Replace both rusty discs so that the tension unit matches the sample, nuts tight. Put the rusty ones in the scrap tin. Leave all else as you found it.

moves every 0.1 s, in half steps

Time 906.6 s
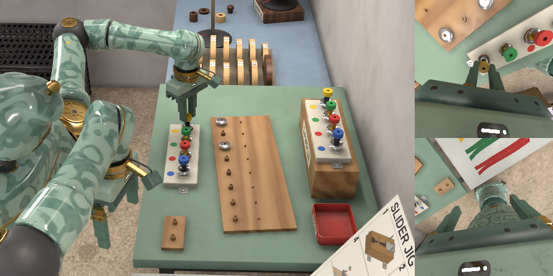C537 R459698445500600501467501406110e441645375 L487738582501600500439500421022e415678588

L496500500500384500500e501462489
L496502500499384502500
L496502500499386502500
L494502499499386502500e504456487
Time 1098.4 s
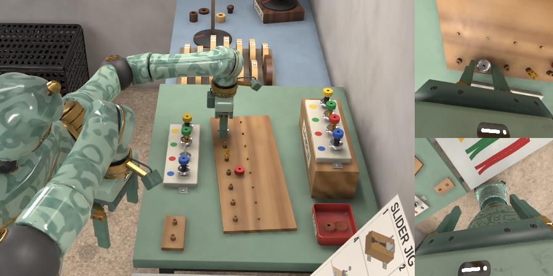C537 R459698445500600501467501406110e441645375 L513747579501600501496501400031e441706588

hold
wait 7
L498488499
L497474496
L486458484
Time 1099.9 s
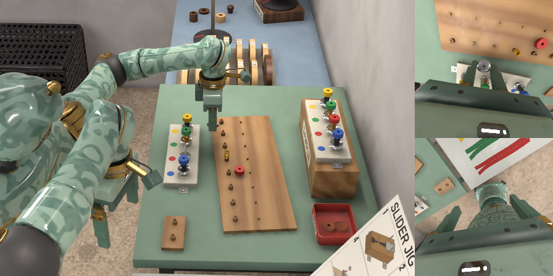C537 R459698445499600501467501406110e441645375 L503735569501600502496502400030e437705589

L430472425
L432488426
L437504433497500501500
L458518454
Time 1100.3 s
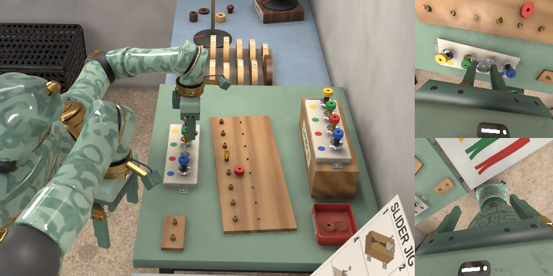C537 R459698445499600501467501406110e441645375 L489732554501600502496502400030e431703590

L478524478
L491516491
hold
L498500499
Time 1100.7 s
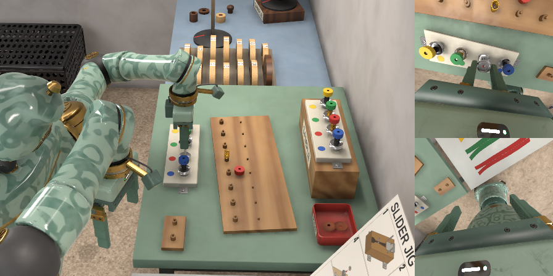C537 R459698445500600501467501406110e441645375 L486736551501600501496501400030e429705590

hold
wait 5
L500500500
L500504500
L498508499
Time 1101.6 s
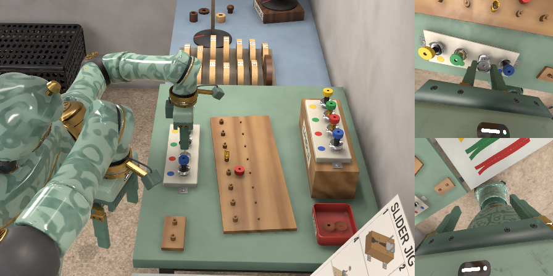C537 R459698445500600501467501406110e441645375 L487737551501600501496501400030e429705590

L498510499
L498510499
L498510499
L498510499
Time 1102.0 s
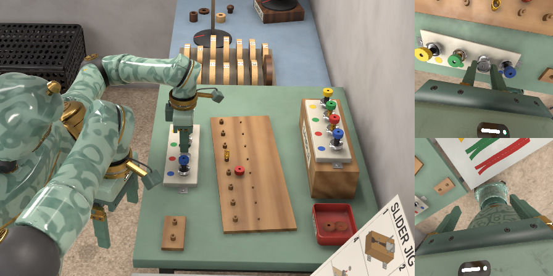C537 R459698445500600501467501406110e441645375 L486739551501600501496501400030e428706590

L498510499
L500512500
L500510500
L500508500
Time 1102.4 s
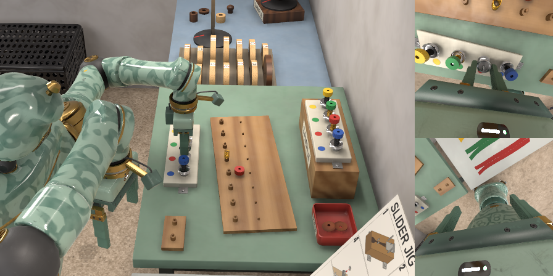C537 R459698445500600501467501406110e441645375 L486741551501600501496501400030e428707590

hold
L500500500
hold
hold
hold
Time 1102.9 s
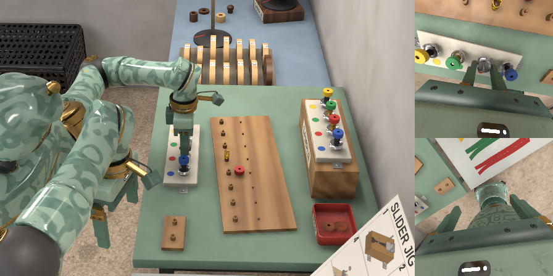C537 R459698445500600501467501406110e441645375 L487741551501600501496501400030e428707590

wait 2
L498500499
L497500501
L499502502
L497502501
hold
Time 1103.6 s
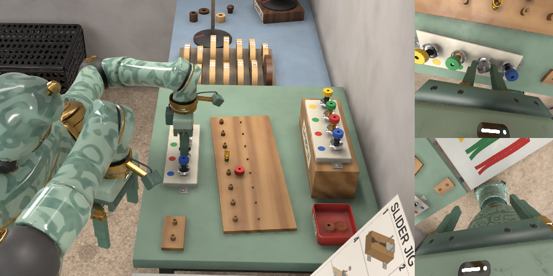C537 R459698445500600501467501406110e441645375 L486741551501600501496501400030e427707590

L496498498
L497498496
hold
L500498496
hold
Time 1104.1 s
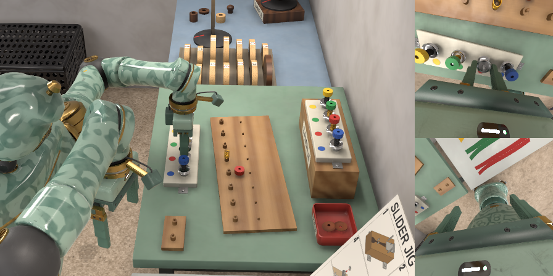C537 R459698446500600501467501406110e441645375 L486741551501600501496501400030e427707590

L502498496
hold
L503500499
L502500501
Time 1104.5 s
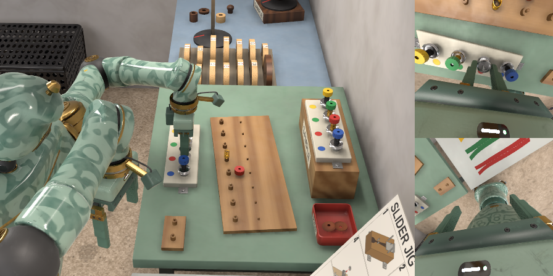C537 R459698446500600501467501406110e441645375 L487741551500600501496501400030e428707590

L501498503
L499498502500500500500
hold
hold
L497500501
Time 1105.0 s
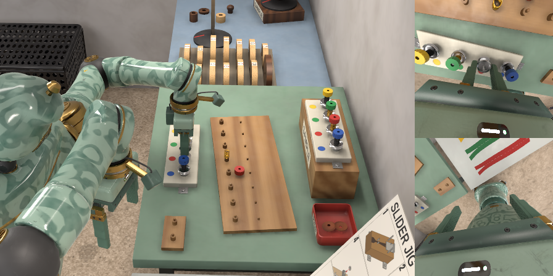C537 R459698445500600501467501406110e441645375 L487741551500600501496501400030e428707590

L497506501
L500510500
L500510500
L498510499
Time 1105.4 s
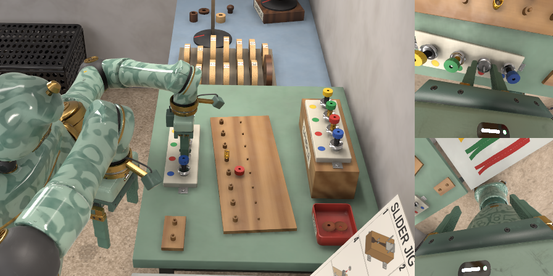C537 R459698445500600501467501406110e441645375 L487743552500600501496501400030e427708590

L497512501
L499512502
L500508500
hold
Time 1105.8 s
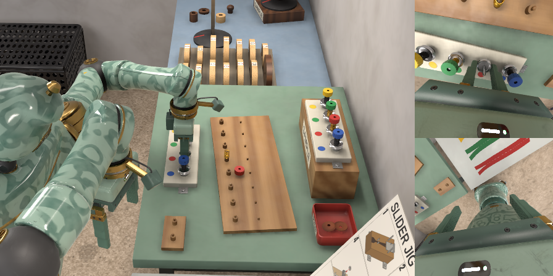C537 R459698445500600501467501406110e441645375 L487745552500600501496501400030e427709589

hold
L498500499500500500512
hold
hold
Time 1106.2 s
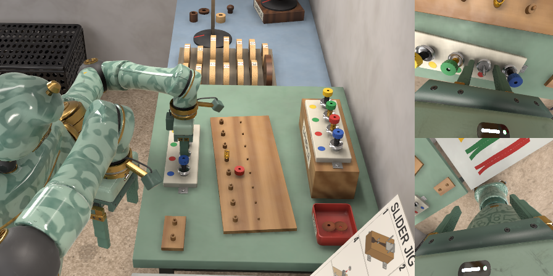C537 R459698445500600501467501406110e441645375 L486745551500600501496501400042e427709589

L499498502
L499496502
L500488500
L500476500
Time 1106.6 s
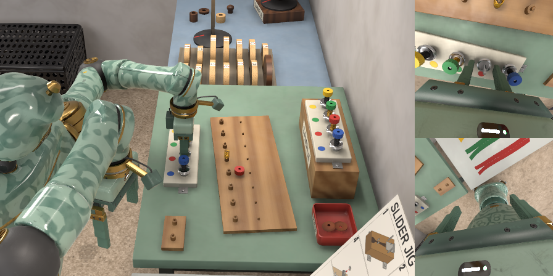C537 R459698445500600501467501406110e441645375 L487744552500600501496501400042e427709589

L500458500
L504446500
L527448500
L554458500
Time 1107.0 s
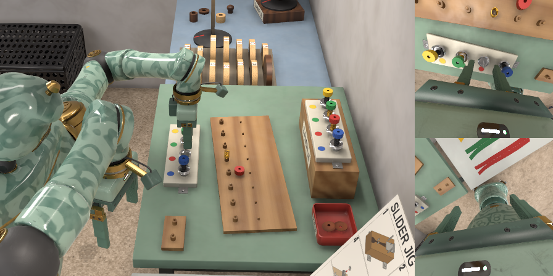C537 R459698445500600501467501406110e441645375 L490734552500600501496501400042e431703590

L582478501
L597500502
L595524502
L580538502
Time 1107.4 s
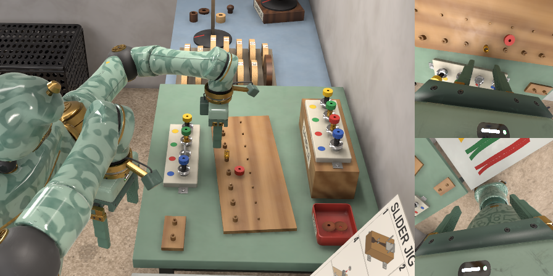C537 R459698445500600501467501406110e441645375 L509735552499600501496500400042e446698588

L548540502
L521532502
L504518500
hold
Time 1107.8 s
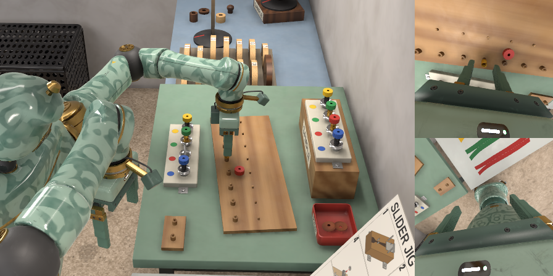C537 R459698445500600501467501406110e441645375 L514741552500600501496501400042e451697586

hold
hold
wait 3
L498508499
L496516498
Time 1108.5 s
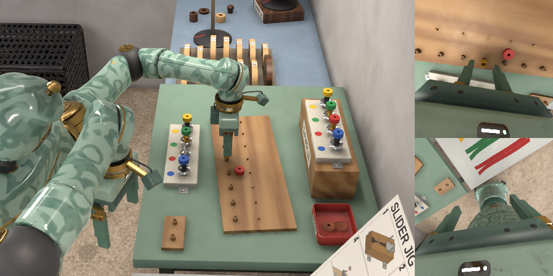C537 R459698445500600501467501406110e441645375 L514741551500600501496501400042e450697586

L498518499
L498516499
L500510500
L497504501
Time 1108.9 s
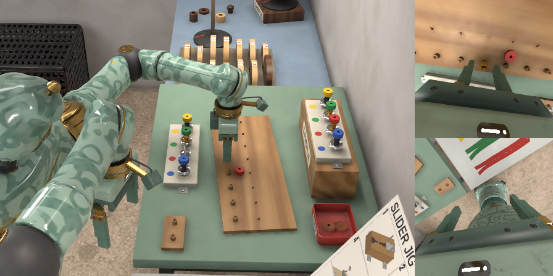C537 R459698445500600501467501406110e441645375 L514745551500600501496501400042e450698587

hold
L500500500
hold
L500500500500500500465
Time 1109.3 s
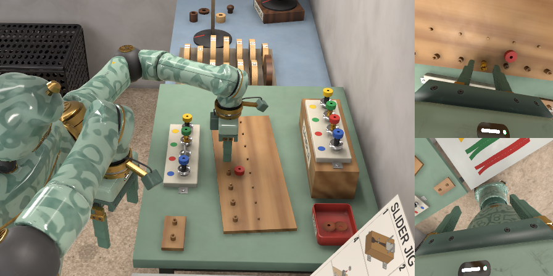C537 R459698445500600501467501406110e441645375 L514745551500600501496501400042e450698587

hold
hold
hold
hold
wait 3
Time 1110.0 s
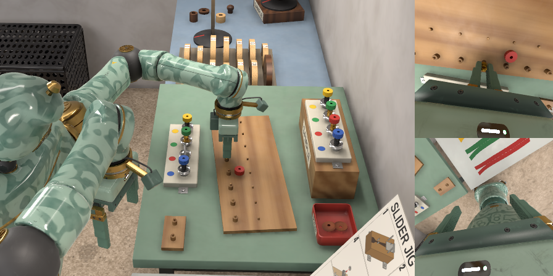C537 R459698445500600501467501406110e441645375 L514745551500600501496501400012e450698587

L498486499
L496472500
L476454499
L453442499
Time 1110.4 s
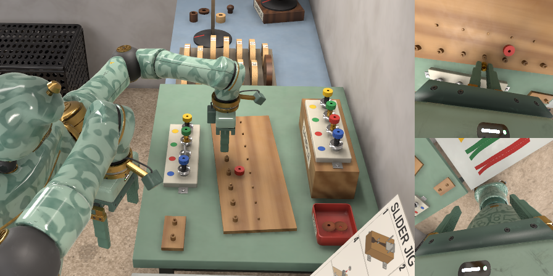C537 R459698445499600501467501406110e441645375 L511739551501600501496501400012e449698587

L427440499
L410450498
L404470499
L409492499e434522507
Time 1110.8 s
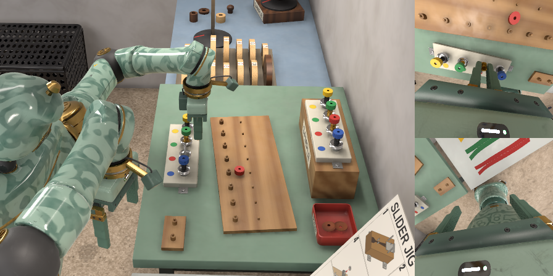C537 R459698445499600501467501406110e441645375 L493730551501600501496501400012e437701589

L438512498e450524502
L470522498
L489518499
hold
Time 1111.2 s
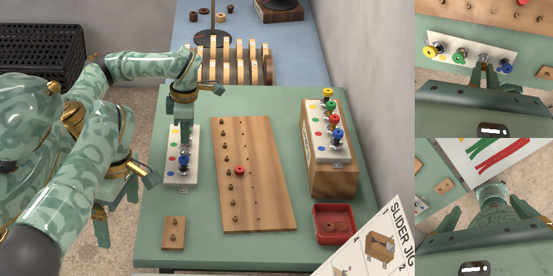C537 R459698445500600501467501406110e441645375 L487734551500600501496501400012e431705590

hold
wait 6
L498500499
L498502499
L499506502
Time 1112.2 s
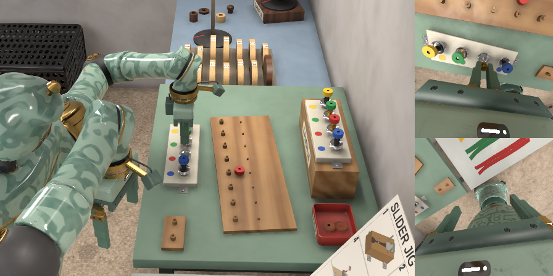C537 R459698445500600501467501406110e441645375 L487734551500600501496501400012e430705590

L499510502
L498510499
L499510497
L498510499
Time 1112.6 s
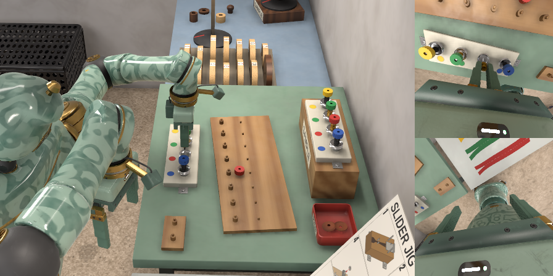C537 R459698445500600501467501406110e441645375 L487736551500600501496501400012e430706590

L500512500
L500512500
L498512499
L497510501
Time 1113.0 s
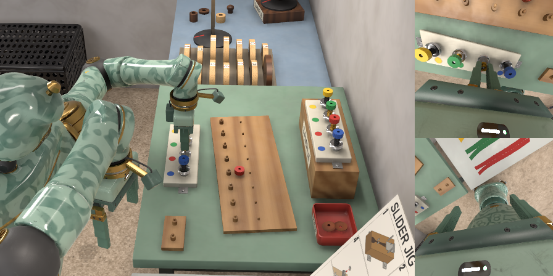C537 R459698445500600501467501406110e441645375 L486739551500600501496501400012e429708589

L499510502
L500510500
L498512499
L498510499
